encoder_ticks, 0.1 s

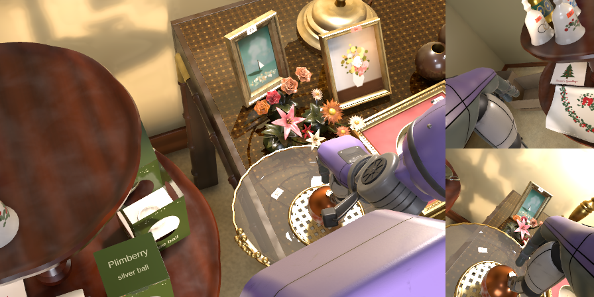R joints 34 109 -44 120 16 -47 124, 406 -526 89, 9 -10 -99, 69 -71 14, 7, tips 15 32 124, 15 64 125, 6 43 74, -10 40 66. L joints 132 19 -74 99 59 -98 73, 581 -14 330, 0 0 -100, -100 0 0, 96, tips 15 12 123, 21 -106 124, 4 -106 125, -13 -107 122. Torso joints 217. Camera 249 84 1048, 29 -51 -81, -90 -43 -5
2440,3291,1547,3415,2228,1516,3464,7,15,32,124,15,64,125,6,43,74,-10,40,66,3555,2267,1208,3178,2725,931,2883,96,15,12,123,21,-106,124,4,-106,125,-13,-107,122,217

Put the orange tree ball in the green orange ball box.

2437,3278,1545,3409,2218,1512,3465,1,15,35,124,15,62,125,6,43,73,-10,40,65,3555,2267,1208,3178,2725,931,2883,96,15,12,123,21,-106,124,4,-106,125,-13,-107,122,217
